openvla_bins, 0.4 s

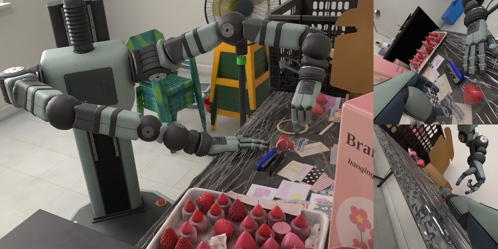R 146 101 1084, 53 70 48, 84 -49 -21, 24, tips 47 87 62, 22 118 85, 4 129 85, -15 122 82. L 285 4 1000, 10 88 46, 47 -45 76, 22, tips 12 -15 104, 13 -63 105, 6 -36 63, -9 -34 55. Camera 1336, -9 -88 -46

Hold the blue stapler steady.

128 128 128 128 128 128 75 128 128 128 128 128 128 128 128 128 128 128 128 127 120 125 128 128 128 68 128 128 128 128 128 128 128 128 128 128 128 128
